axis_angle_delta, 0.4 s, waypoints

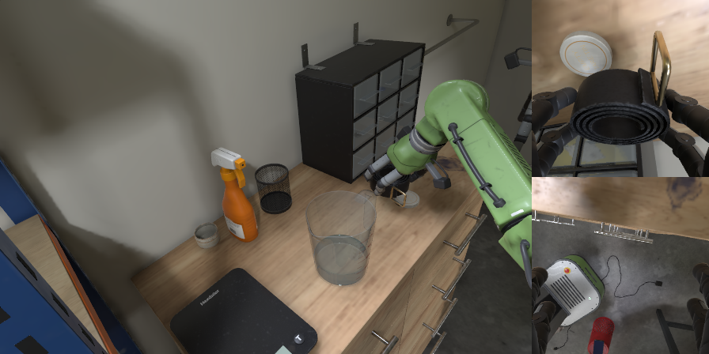R 596 56 180, 2 12 -99, 83 -56 -5, 126, tips 18 -74 147, 18 74 147, -18 74 147, -18 -74 147. L 634 296 73, 45 21 -87, -41 91 1, 74, tips 19 44 146, 18 -47 147, -18 -47 147, -18 43 146. Camera 31 494 535, 81 11 -57, 4 -99 -14

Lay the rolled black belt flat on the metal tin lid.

right position: 0.0 0.0 0.0
left position: 0.4 -4.3 -0.2; rotation: -0.05 -0.04 -1.00 4.3; gripper: 5.9; thumb: 0.0 -1.6 -0.2; index: 0.0 2.6 -0.3; middle: 0.0 2.5 -0.3; ring: 0.0 -2.7 -0.5
